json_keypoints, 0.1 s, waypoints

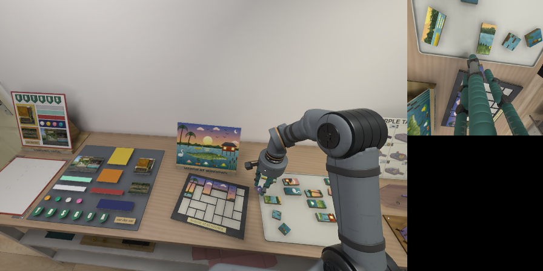R 483 -27 75, 0 -1 -100, -59 -81 1, 40. Base. Camera 23 178 776, 73 8 -67, 11 -99 0
{"arm": {"points": [483.7, -25.9, 194.7, 500.9, -2.1, 74.5, 465.2, -50.9, 74.9]}, "base": [0.0, 0.0, 0.000]}

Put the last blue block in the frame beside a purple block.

{"arm": {"points": [492.4, 12.1, 192.4, 498.9, 39.0, 72.1, 485.0, -16.7, 72.6]}, "base": [0.0, 0.0, 0.001]}
